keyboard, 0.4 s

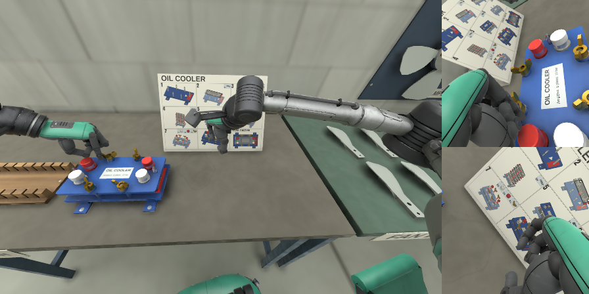R -3 312 343, 0 100 1, -42 -1 91, 21, tips 17 22 106, 17 72 107, 7 43 74, -10 40 66, -22 39 60. L -362 343 314, 15 99 3, -87 15 -46, 0, tips 21 -43 80, 18 -44 123, 6 -43 74, -10 -40 66, -22 -39 60. Base. Head -15 36. Camera 1297, 2 68 73, 100 -3 0

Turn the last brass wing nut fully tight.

L> a13 r36 s19 k1 q4 index 2 6 -1 B 1 0 -0.1
